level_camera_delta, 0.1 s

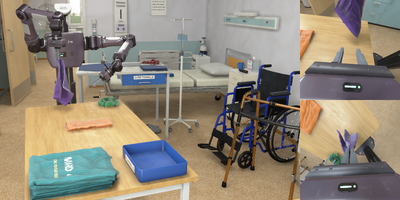R -607 318 2171, 0 100 0, -91 0 42, 3. L -391 513 2250, -77 57 -29, -35 0 94, 39. Base. Camera 1530, 0 27 96, 100 0 0

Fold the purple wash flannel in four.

R501500499501493499497 L498498500500500500500 B500500500
